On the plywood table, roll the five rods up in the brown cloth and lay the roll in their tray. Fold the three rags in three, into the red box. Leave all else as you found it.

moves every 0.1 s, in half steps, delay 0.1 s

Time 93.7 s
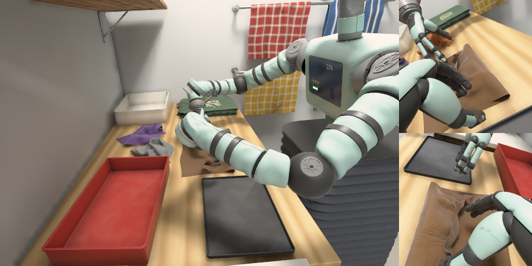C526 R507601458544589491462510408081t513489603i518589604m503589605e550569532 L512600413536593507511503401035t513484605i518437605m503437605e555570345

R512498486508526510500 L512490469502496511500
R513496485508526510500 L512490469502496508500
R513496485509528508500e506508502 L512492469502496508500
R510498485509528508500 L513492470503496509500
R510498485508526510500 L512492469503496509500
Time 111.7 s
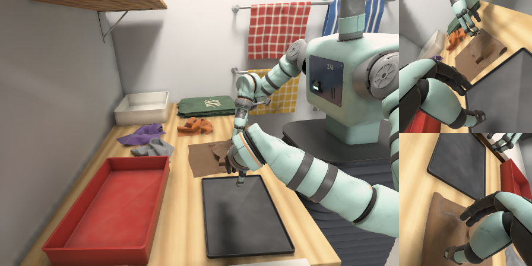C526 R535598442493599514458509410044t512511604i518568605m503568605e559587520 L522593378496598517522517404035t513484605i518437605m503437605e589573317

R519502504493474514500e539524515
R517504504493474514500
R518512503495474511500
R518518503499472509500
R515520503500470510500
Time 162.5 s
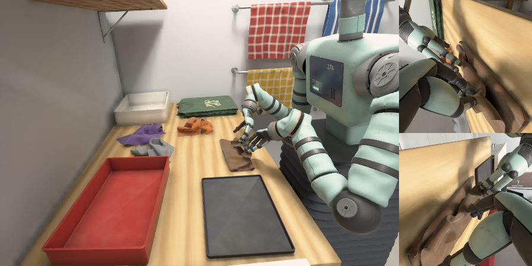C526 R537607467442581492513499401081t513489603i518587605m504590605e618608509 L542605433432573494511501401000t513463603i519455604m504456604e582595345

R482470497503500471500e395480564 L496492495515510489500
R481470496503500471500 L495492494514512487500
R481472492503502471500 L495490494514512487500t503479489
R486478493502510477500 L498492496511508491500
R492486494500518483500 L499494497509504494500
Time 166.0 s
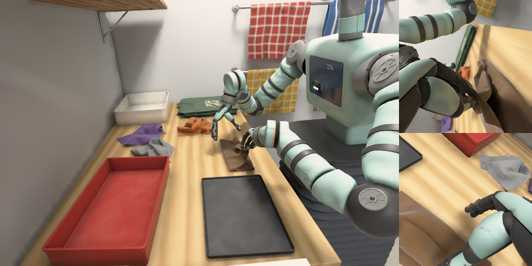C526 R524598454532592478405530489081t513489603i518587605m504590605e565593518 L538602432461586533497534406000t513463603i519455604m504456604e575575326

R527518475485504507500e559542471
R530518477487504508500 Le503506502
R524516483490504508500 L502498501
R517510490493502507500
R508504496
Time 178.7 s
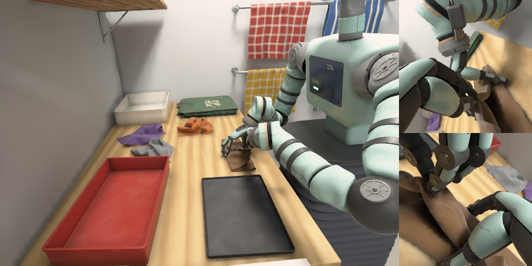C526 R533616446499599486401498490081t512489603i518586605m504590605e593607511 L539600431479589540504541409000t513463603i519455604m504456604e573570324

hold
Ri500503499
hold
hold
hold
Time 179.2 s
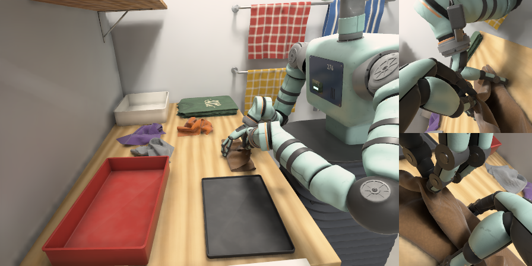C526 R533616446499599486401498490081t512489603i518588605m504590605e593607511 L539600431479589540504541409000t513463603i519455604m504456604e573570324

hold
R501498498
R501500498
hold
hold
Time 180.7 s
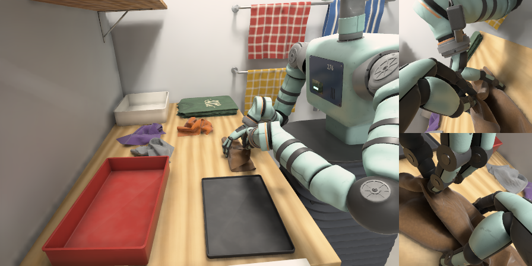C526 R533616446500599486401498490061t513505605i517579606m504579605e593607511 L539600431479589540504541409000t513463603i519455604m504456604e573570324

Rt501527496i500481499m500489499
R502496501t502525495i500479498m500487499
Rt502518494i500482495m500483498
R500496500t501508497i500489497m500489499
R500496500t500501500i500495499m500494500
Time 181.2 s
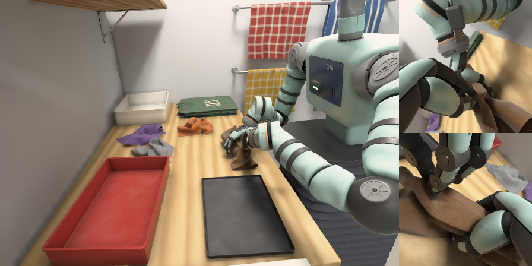C526 R533616446500599486401499490012t514533601i517556604m504560604e593607510 L539600431479589540504541409000t513463603i519455604m504456604e573570324

Rt499495503i500501501m500498501
R502496501t499494503i500502501m500500501
Rt499495502m500499501
R502496501
hold
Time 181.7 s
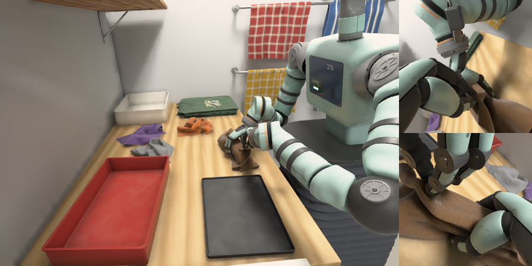C526 R533616446500599486401499490017t513528603i517557605m504557605e592607510 L539600431479589540504541409000t513463603i519455604m504456604e573570324

Rt500499500
Rt500499500
Ri500501501
Rt500499501
hold
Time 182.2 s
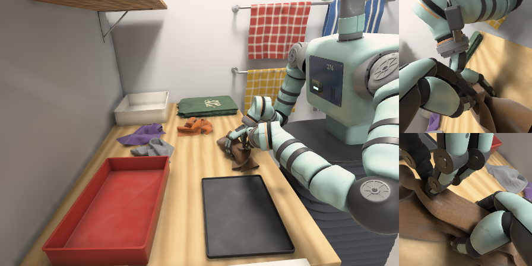C526 R533615446500599486401499490019t512525604i517558605m504556605e592607510 L539600431479589540504541409000t513463603i519455604m504456604e573570324

hold
Ri500499500
Rt501501500m500499500
hold
hold
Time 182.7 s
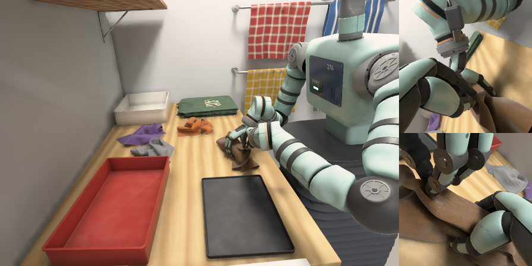C526 R533615446500599486401499490020t512524605i517558606m504556605e592607510 L539600431479589540504541409000t513463603i519455604m504456604e573570324

Ri500499500
hold
hold
L504498501502502501500
L507500500503502502500
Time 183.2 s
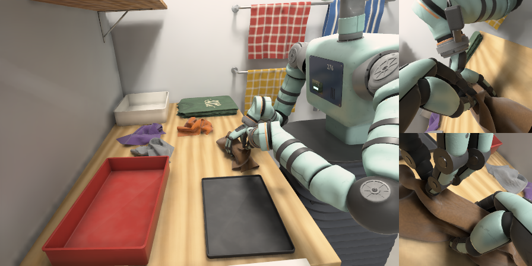C526 R533615446500599486401499490020t513524605i517558606m504556605e592607510 L539600431479589540504541409000t513463603i519455604m504456604e573570324

L512504501503500502500
L513506502506500502500
L513506502506502502500
L514506500505502503500
L514506500505502503500
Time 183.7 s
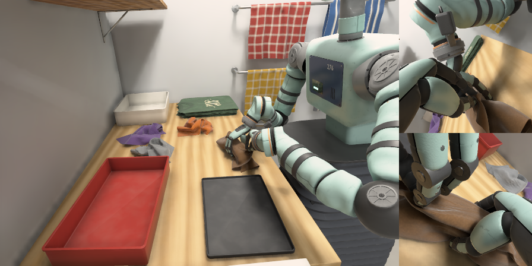C526 R533615446500599486401499490020t513524605i517558606m504556605e592607510 L542602431477587544502546411000t513463603i519455604m504456604e576571323

L514506500505502503500
L513506502503502502500
L513506502503500502500
L513508502
L513508502501500503500
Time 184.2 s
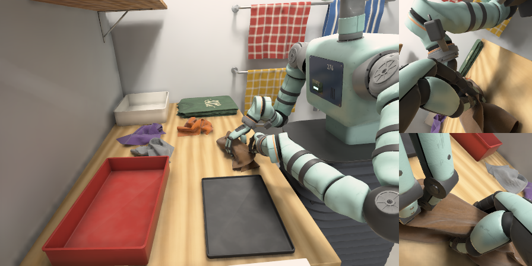C526 R533615446500599486401499490020t513524605i517558606m504556605e592607510 L545605431476584548500549413000t513463603i519455604m504456604e580573322

L512506504
L512508504498500503500
L512508504
L513508502501500503500
L513508502
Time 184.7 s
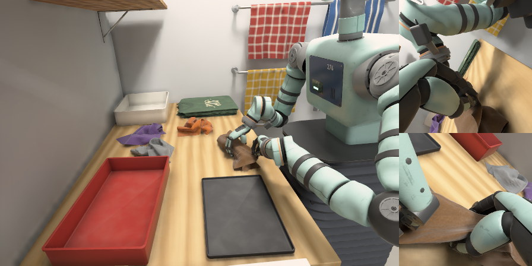C526 R533615446500599486401499490020t513524605i517557606m504556605e592607510 L548608431474584547499549413000t513463603i519455604m504456604e583577323

Rm500499500 L512508504501500503500
L510504502
L507502500499502502500
Rt500502500
hold
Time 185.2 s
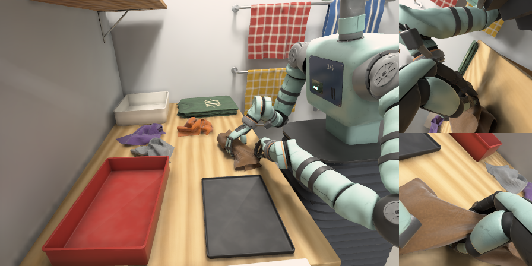C526 R533615446500599486401498490020t513524605i517557606m504556606e592607510 L550610432472583547497549413000t513463603i519455604m504456604e586578323

L503498502
Ri500499500m500498500
hold
hold
Ri500498499
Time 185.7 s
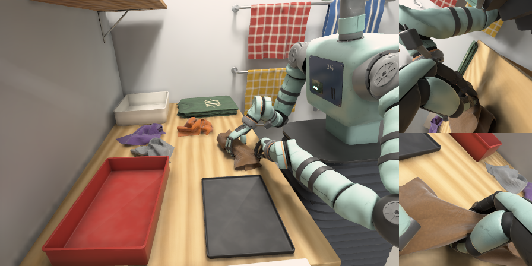C526 R533615446500599486401498490019t512524605i517557606m504555606e592607510 L551610432472584547497549413000t513463603i519455604m504456604e586579323

Rt500503499
hold
Ri500499500
hold
hold
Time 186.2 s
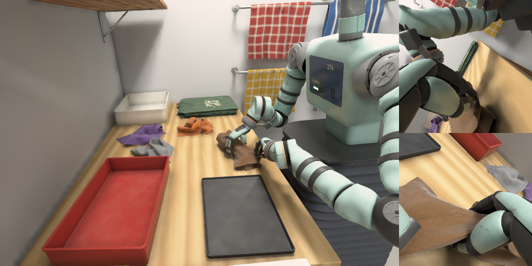C526 R533615446500599486401498490018t512525605i517556605m504555606e592607510 L551610432472584547497549413000t513463603i519455604m504456604e586579323

hold
hold
L502500501499498504500
L502504501498498506500
L502506501499500509500
L502508501499500509500
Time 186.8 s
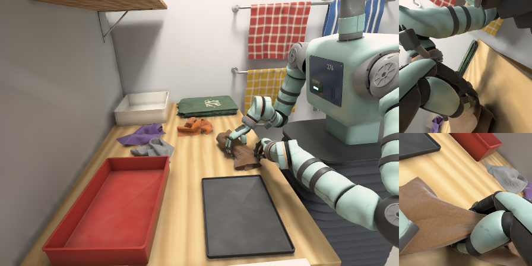C526 R533615446500599486401498490018t512525605i518556605m504555606e592607510 L550611432470583547497548412000t513463603i519455604m504456604e587580323

L502510501498500510500i498515493
L502510501498500510500
L502506501499500509500
L500504500
L500502500499498502500
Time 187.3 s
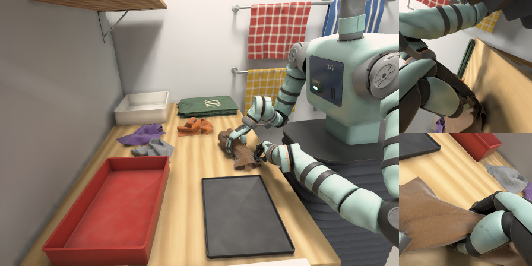C526 R533615446500599486401498490018t512525605i518556605m504555606e592607510 L550613432462581546492546412000t510463603i514454605m503455604e590582324

Li503517492
hold
hold
hold
hold
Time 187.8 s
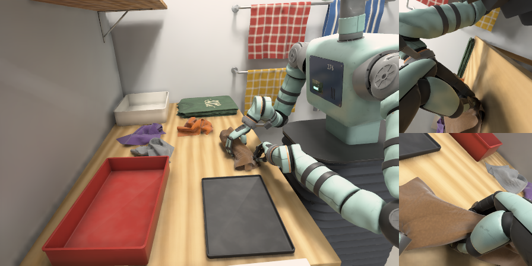C526 R533615446500599486401498490018t512525605i518556605m504555606e592607510 L550614432461580545492546412000t510464603i515454605m504455604e591583324

hold
hold
hold
hold
Rt499490500
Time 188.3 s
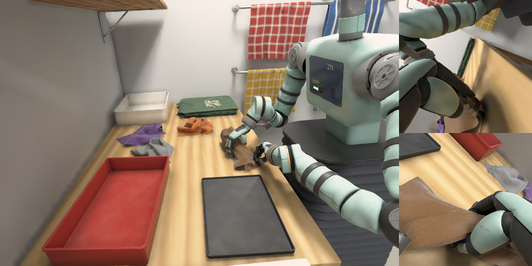C526 R533615446500599486401498490018t512525604i518556605m504555606e592607510 L550614432461581545492546411000t510464603i515454605m504455604e591583324

Rt497479500
Rt496477501
Rt497483500
Rt498487499
Rt498487497
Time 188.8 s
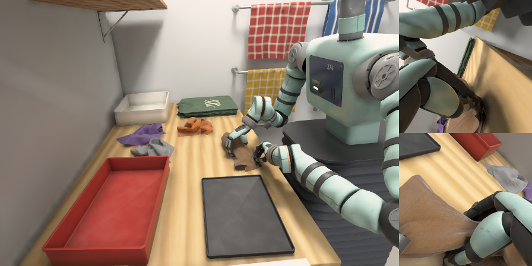C526 R533615446500599486401499490040t508502605i517556605m504554606e592607510 L550614432462581545493546411000t510464603i515454605m504455604e591583324

hold
hold
hold
hold
hold
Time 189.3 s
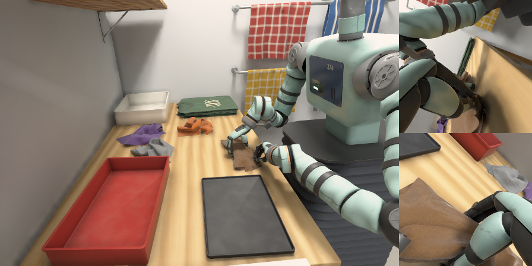C526 R533615446500599486401499490053t507490603i517555605m504554606e592607510 L550614432462581545493546411000t511464603i515454605m504455604e591583324

hold
hold
hold
hold
Rt505512502i500518500m500516500
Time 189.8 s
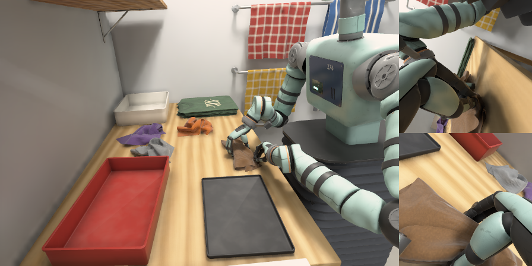C526 R533615446500599486401499490053t506490603i517555605m504554606e592607510 L550614432462581545492546411000t511464603i515454605m504455604e591583324

Rt506511502i500523500m500523500
Rt505502501i500525499m500527499
Rt504491499i500519499m500522500
Ri500512499m500514500
Rt501495499m500507499
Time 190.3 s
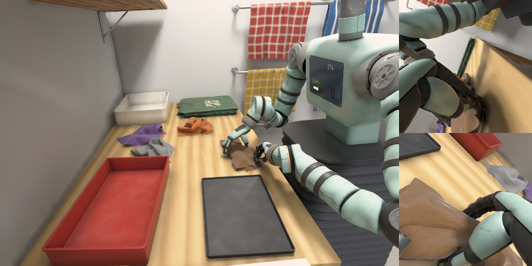C526 R533615446500599486401499490077t512494604i518584605m504583606e592607510 L550614432462581545492546411000t511464603i515454605m504455604e591583324

Rt499499500
Rt499500500
hold
hold
R502482501
R501468503
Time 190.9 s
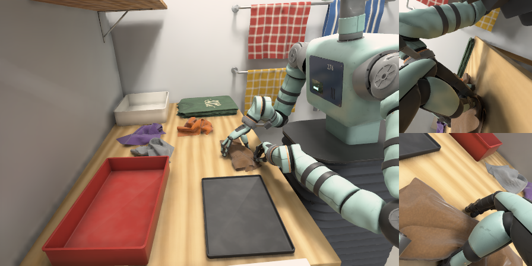C526 R533615446500599486401499490081t513489603i518588605m504590605e592607510 L550614432462581545493546411000t511464603i515454605m504455604e591583324

R493458507e485500483
R484454513497500501500
R471468524494500498500 L502498501
R460484533492500497500
R457494538491500499500
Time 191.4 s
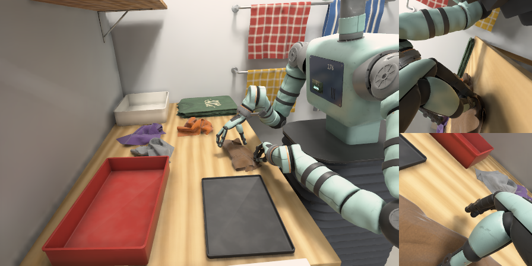C526 R528606450501599483401499490081t513489603i518588605m504590605e589606507 L550614432461581545492546412000t511464603i515454605m504455604e591583324

R455496540491500499500
R454498539491500499500
R455498537493500500500
R467498530494500501500
R478496521494500501500
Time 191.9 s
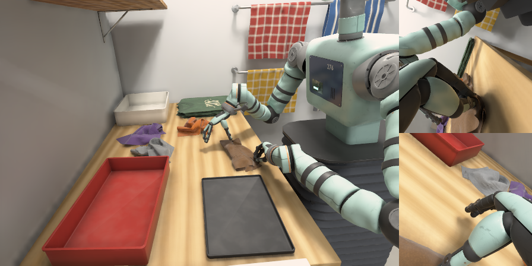C526 R515606460503597475401500489081t513489603i518588605m504590605e584603515 L550614432462581545493546411000t511464603i515454605m504455604e591583324

R490496510
hold
hold
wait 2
R501500498
hold
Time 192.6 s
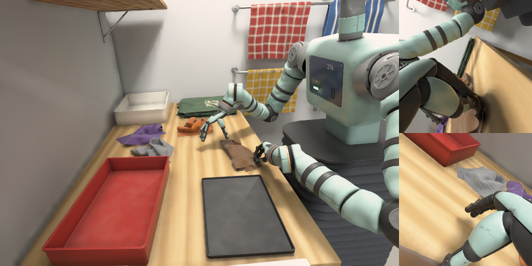C526 R513606462503596474401500489081t513489603i518588605m504590605e583602518 L550614432462581545493546411000t511464603i515454605m504455604e591583324

hold
hold
R507500500499500504500
R512504501500500510500
R516506501500500514500
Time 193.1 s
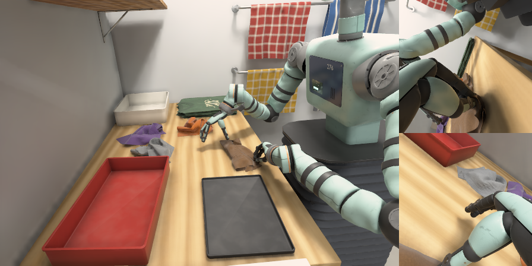C526 R513606462500596474401497489081t513489603i518588605m504590605e584603518 L550614432462581545493546411000t511464603i515454605m504455604e591583324

R519510501497502518500
R524508500499502516500
R529504501499500512500
R530498499499500509500
R532494500499500509500
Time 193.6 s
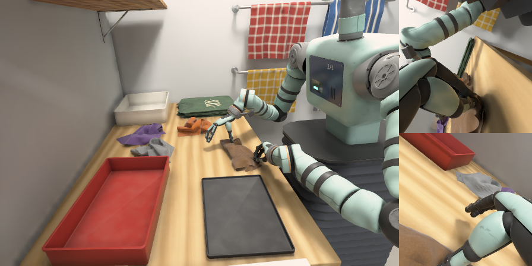C526 R519609462487595473402484490081t513489603i518588605m504590605e595604521 L550614432462581545492546411000t511464603i515454605m504455604e591583324

R532494500498500506500
R530496502498500506500
R530496502500500507500
R532496500500500507500e529496515
R531498497498500506500e528496512
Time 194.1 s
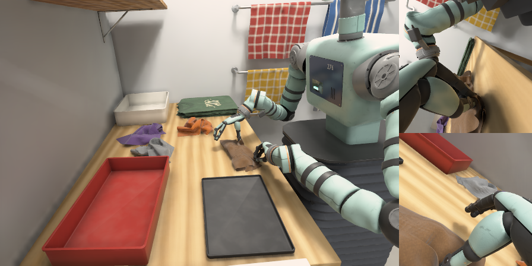C526 R527608462480594472403477490081t513489603i518588605m504590605e605605523 L550614432462581545492546411000t511464603i515454605m504455604e591583324

R531500497e530498506
R531502497501498503500e531496504
R529504496499498504500
R521504498
R516502499
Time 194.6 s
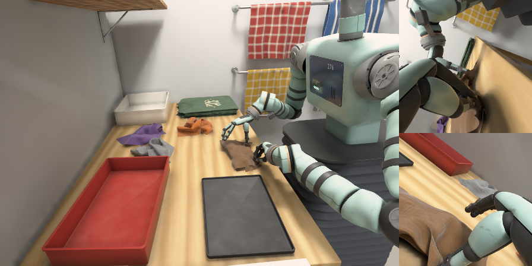C526 R535609461477593471404473490081t513489603i518588605m504590605e614603526 L550614432461581545492546411000t511464603i515454605m504455604e591583324

hold
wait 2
R503496499
hold
R499498494
R496500488
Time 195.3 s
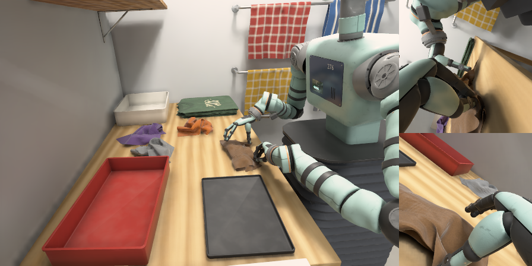C526 R536609461477593471404473490081t513489603i518588605m504590605e616603526 L550614432462581545492546411000t511464603i515454605m504455604e591583324

R495500479497500501500
R494500474496500499500
R495500472495500497500
R498498474495498497500
R503500475495498497500
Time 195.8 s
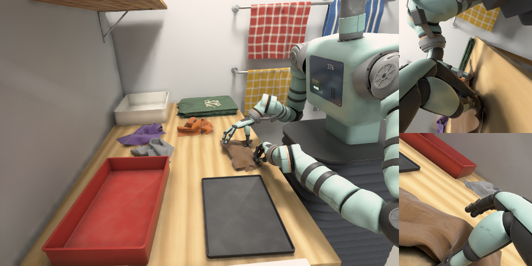C526 R534610455478592469404474491081t513489603i518588605m504590605e613606520 L550614432462581545493546411000t511464603i515454605m504455604e591583324

R507502473495498497500
R508502471493498495500
R508500474493498495500e495504487
R510500475494498498500e498504489
R512500476e504504488
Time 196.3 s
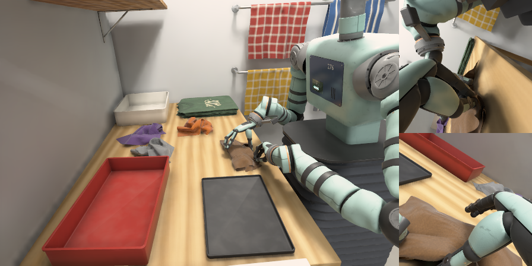C526 R535611447482591464403477490081t513489603i518588605m504590605e612607515 L550614432462581545493546411000t511464603i515454605m504455604e591583324

R511498481496500499500
R507498486
hold
hold
hold
